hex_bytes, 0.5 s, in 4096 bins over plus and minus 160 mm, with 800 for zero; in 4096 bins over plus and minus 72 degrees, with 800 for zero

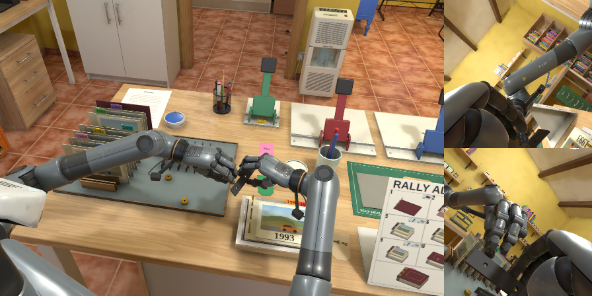R 89 694 680, -62 68 40, -59 -73 34, 20, tips 17 28 123, 25 65 125, 6 65 124, -13 42 57. L 33 674 650, 71 70 -5, -64 67 38, 13, tips 16 -32 123, 25 -62 125, 6 -61 124, -13 -40 67. Base. Camera 870, 2 65 76, 100 -3 0

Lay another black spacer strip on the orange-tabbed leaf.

86A7297FF95A847754F2B8008008008008008008008008008008008006087FD7755BA88C7A9DC5800800800800800800800800800800800800800800800
